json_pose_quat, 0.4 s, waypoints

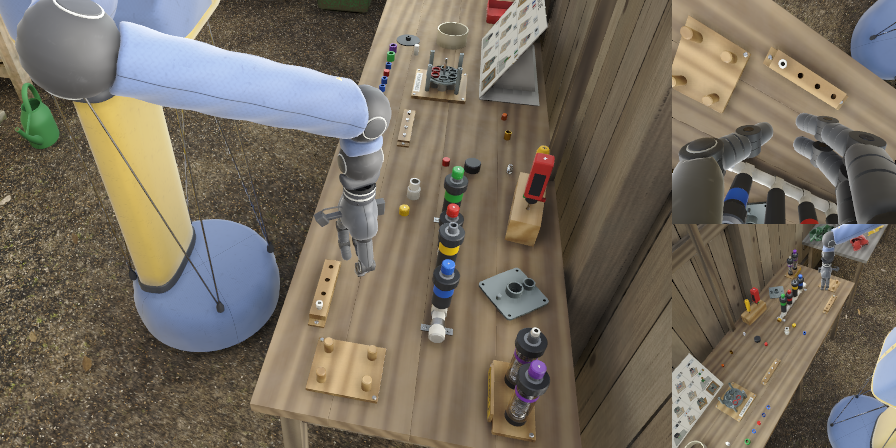R 640 -559 149, 0 2 -100, -42 91 2, 25, tips 0 -24 177, 15 23 178, -15 23 178. Base. Camera 720 -1338 1019, -11 70 -70, 99 16 0
{"arm": {"position": [0.640, -0.559, 0.149], "rotation": [0.003, -0.213, 0.977, 0.009], "gripper": 0.025, "thumb": [0.000, -0.024, 0.177], "index": [0.015, 0.023, 0.178], "middle": [-0.015, 0.023, 0.178]}, "base": [0.000, 0.000, 0.000]}

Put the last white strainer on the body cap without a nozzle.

{"arm": {"position": [0.593, -0.580, 0.106], "rotation": [-0.003, -0.543, 0.840, 0.006], "thumb": [0.000, -0.025, 0.177]}}
